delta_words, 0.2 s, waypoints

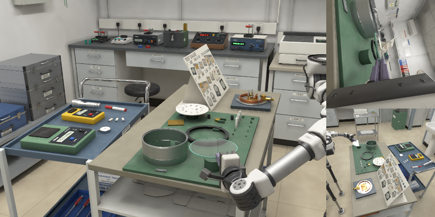R 168 537 995, -14 5 99, -1 -100 5, 2. Base. Camera 632, -1 35 94, 100 2 0

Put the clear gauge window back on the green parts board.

R right 1 down 7 away 1 tipnear 6 tipright 1 close 2 B500500500
